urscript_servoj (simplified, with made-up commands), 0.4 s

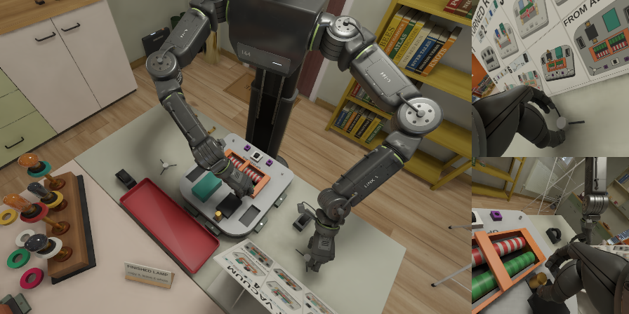R joints 73 7 -97 69 104 -47 -47, 487 116 101, 0 0 -100, -14 99 0, 32, tips 13 17 104, 20 62 105, 5 62 106, -8 34 55, -18 33 50. L joints 74 61 -111 85 37 -37 80, 554 400 44, 0 0 -100, -95 -32 0, 40, tips 13 -13 104, 20 -65 105, 5 -66 105, -8 -34 55, -18 -32 50. Torso joints 812. Base. Camera 833 251 813, -52 -24 -82, -47 88 4
right: servoj([1.2751, 0.1274, -1.6956, 1.2064, 1.8211, -0.8165, -0.8285])
right: rq_move(153)
right: set_thumb([0.013, 0.017, 0.104])
right: set_index([0.020, 0.062, 0.105])
right: set_middle([0.005, 0.062, 0.106])
right: set_ring([-0.008, 0.034, 0.055])
right: set_little([-0.018, 0.033, 0.050])
left: servoj([1.2884, 1.0626, -1.9324, 1.4894, 0.6463, -0.6466, 1.3984])
left: rq_move(128)
left: set_thumb([0.013, -0.013, 0.104])
left: set_index([0.020, -0.065, 0.105])
left: set_middle([0.005, -0.066, 0.105])
left: set_ring([-0.008, -0.034, 0.055])
left: set_little([-0.018, -0.032, 0.050])
set_torso([0.812])
set_base([0.000, 0.000, 0.0000])

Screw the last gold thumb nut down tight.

right: servoj([1.2641, 0.1229, -1.6957, 1.1933, 1.8214, -0.8150, -0.8400])
right: rq_move(157)
right: set_thumb([0.013, 0.019, 0.104])
right: set_index([0.020, 0.059, 0.105])
right: set_middle([0.006, 0.060, 0.106])
right: set_ring([-0.008, 0.034, 0.054])
right: set_little([-0.018, 0.033, 0.049])
left: set_ring([-0.008, -0.034, 0.056])
left: set_little([-0.017, -0.033, 0.049])
